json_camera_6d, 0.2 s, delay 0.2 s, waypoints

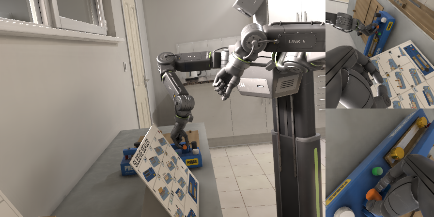R 97 170 1396, 49 81 33, -87 48 10, 8, tips 13 25 105, 13 53 106, 5 38 52, -9 36 47, -18 35 43. L 182 -25 930, -42 91 -6, 6 -4 -100, 0, tips 15 -31 91, 16 -48 92, 6 -37 62, -8 -34 56, -18 -33 50. Base. Camera 535, -13 -98 -18
{"right": {"position": [0.097, 0.170, 1.396], "rotation": [0.081, 0.333, -0.939, -0.870, 0.483, 0.096], "gripper": 0.008, "thumb": [0.013, 0.025, 0.105], "index": [0.013, 0.053, 0.106], "middle": [0.005, 0.038, 0.052], "ring": [-0.009, 0.036, 0.047], "little": [-0.018, 0.035, 0.043]}, "left": {"position": [0.182, -0.025, 0.930], "rotation": [0.906, 0.422, 0.039, 0.059, -0.035, -0.998], "gripper": 0.000, "thumb": [0.015, -0.031, 0.091], "index": [0.016, -0.048, 0.092], "middle": [0.006, -0.037, 0.062], "ring": [-0.008, -0.034, 0.056], "little": [-0.018, -0.033, 0.050]}, "base": [0.000, 0.000, 0.000]}

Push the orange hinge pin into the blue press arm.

{"right": {"position": [0.092, 0.163, 1.390], "rotation": [0.081, 0.333, -0.939, -0.870, 0.483, 0.096], "gripper": 0.017, "thumb": [0.013, 0.018, 0.105], "index": [0.013, 0.061, 0.105], "middle": [0.005, 0.038, 0.054], "ring": [-0.009, 0.034, 0.050], "little": [-0.018, 0.035, 0.043]}, "left": {"position": [0.181, -0.025, 0.930], "rotation": [0.906, 0.420, 0.045, 0.068, -0.038, -0.997], "gripper": 0.000, "thumb": [0.015, -0.031, 0.091], "index": [0.016, -0.048, 0.092], "middle": [0.005, -0.036, 0.063], "ring": [-0.008, -0.034, 0.055], "little": [-0.018, -0.033, 0.050]}, "base": [0.000, 0.000, 0.000]}
